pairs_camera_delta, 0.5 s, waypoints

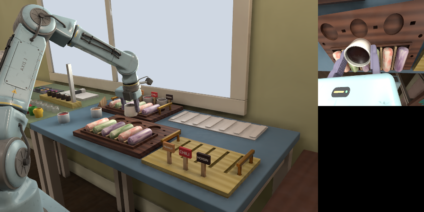R -92 12 1057, 14 87 47, 85 14 -51, 54. Base. Camera 415, -5 -96 -29

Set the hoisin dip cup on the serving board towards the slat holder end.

position x=+87 y=+32 z=-22 rotation rx=+0.1 ry=+5.0 rz=+2.5 grip=-3 | base forward=+0 left=+0 turn_left=+0.0
